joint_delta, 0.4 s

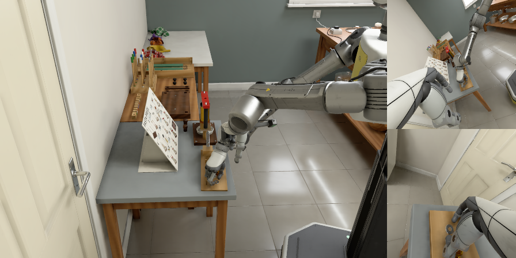R joints 52 2 -73 54 59 -35 -11, 620 167 13, 0 0 -100, 34 94 0, 20, tips 16 25 122, 18 76 123, 7 47 80, -11 43 71. L joints 87 104 -98 119 127 -42 -46, 500 427 373, 0 -1 -100, -50 86 -1, 34, tips 13 -16 134, 16 -86 136, 7 -47 80, -11 -43 71. Torso joints 854. Base. Camera 344 1339 1007, 27 -82 -51, -95 -31 0

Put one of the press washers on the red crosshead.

R500498499495501500498494t501505500i500496501m500500500r500500500 L500499500498501500499499t500500500i500500500m500500500r500500500 B500500500
